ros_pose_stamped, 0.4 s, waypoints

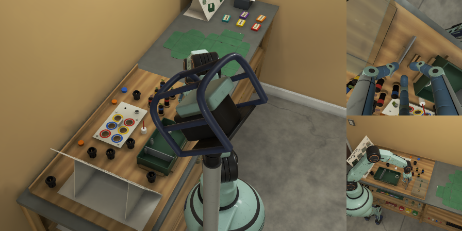R 297 -435 967, 0 -1 -100, -1 100 -1, 27, tips 0 -22 147, 19 11 147, -19 11 147. Base. Camera -200 836 2313, 29 -63 -72, -90 -44 2
pose: {position: {x: 0.2975, y: -0.4353, z: 0.9675}, orientation: {x: -0.006, y: 1.000, z: -0.003, w: 0.001}}
gripper: {position: 0.0274}
thumb: {thumb_x: 0.0000, thumb_y: -0.0218, thumb_z: 0.1469}
index: {index_x: 0.0189, index_y: 0.0109, index_z: 0.1468}
middle: {middle_x: -0.0187, middle_y: 0.0108, middle_z: 0.1465}
base: {forward: 0.0000, left: 0.0000, turn_left: 0.000}

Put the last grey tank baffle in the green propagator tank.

pose: {position: {x: 0.2976, y: -0.4426, z: 0.9642}, orientation: {x: -0.006, y: 1.000, z: -0.004, w: 0.001}}
gripper: {position: 0.0277}
thumb: {thumb_x: 0.0000, thumb_y: -0.0219, thumb_z: 0.1469}
index: {index_x: 0.0192, index_y: 0.0107, index_z: 0.1467}
middle: {middle_x: -0.0188, middle_y: 0.0111, middle_z: 0.1465}
base: {forward: 0.0000, left: 0.0001, turn_left: 0.000}
